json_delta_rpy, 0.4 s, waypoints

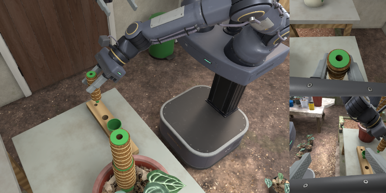R 439 -186 349, 2 92 -38, 98 5 17, 110. L 687 10 256, 82 -11 -56, -13 -99 0, 33. Camera 845 557 814, -37 -54 -75, -82 57 0

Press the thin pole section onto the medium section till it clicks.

{"right": {"position": {"x": -0.1, "y": 0.3, "z": 0.1}, "rotation": {"roll": -0.1, "pitch": -0.1, "yaw": 0.0}}, "left": {"position": {"x": 24.6, "y": 112.8, "z": 104.8}, "rotation": {"roll": 0.0, "pitch": 0.2, "yaw": 7.7}, "grip": 0.00}}
